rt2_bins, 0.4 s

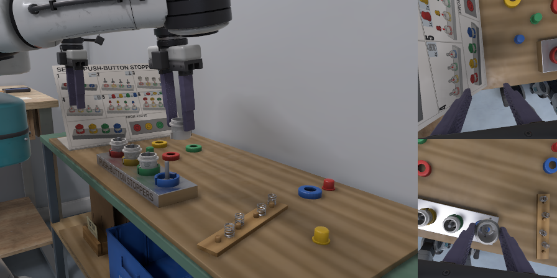R 406 -230 179, 10 -1 -100, -1 -100 1, 50. L 386 280 166, 0 0 -100, -10 -99 0, 67. Base. Camera -78 -865 344, 65 72 -25, 75 -67 0

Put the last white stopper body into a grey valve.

0 107 138 88 128 128 138 180 128 128 128 128 128 128 122 128 128 128
